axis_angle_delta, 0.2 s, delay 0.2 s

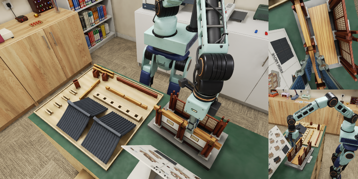R 516 373 146, 1 0 -100, -99 11 -1, 11. Base. Camera 880 407 691, -54 -43 -72, -57 82 -6

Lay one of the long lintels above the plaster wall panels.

position: -0.1 0.0 -0.1; rotation: 0.70 0.53 0.49 0.1; gripper: 2.8
base: 0.0 0.0 0.0
